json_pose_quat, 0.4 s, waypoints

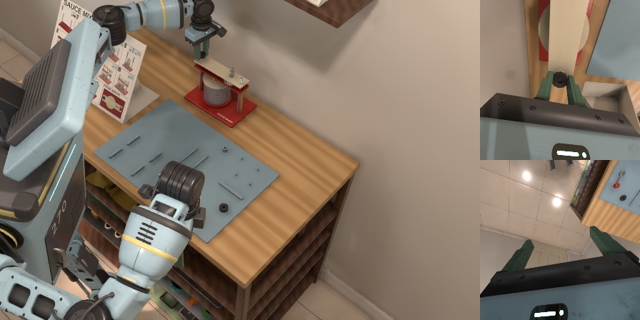R 418 -112 398, 0 1 -100, 0 100 1, 110. L 282 767 183, 0 0 -100, -61 -79 0, 27. Base. Camera 582 -729 1450, -6 63 -77, 99 15 5
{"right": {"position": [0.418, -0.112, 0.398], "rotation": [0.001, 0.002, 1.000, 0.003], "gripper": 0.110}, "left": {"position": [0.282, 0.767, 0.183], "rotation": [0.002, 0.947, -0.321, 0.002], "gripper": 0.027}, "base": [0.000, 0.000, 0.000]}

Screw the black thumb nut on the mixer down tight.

{"right": {"rotation": [0.000, 0.002, 1.000, 0.001]}, "left": {"position": [0.282, 0.767, 0.184], "rotation": [0.002, 0.716, -0.698, 0.001], "gripper": 0.017}, "base": [-0.001, 0.000, 0.000]}
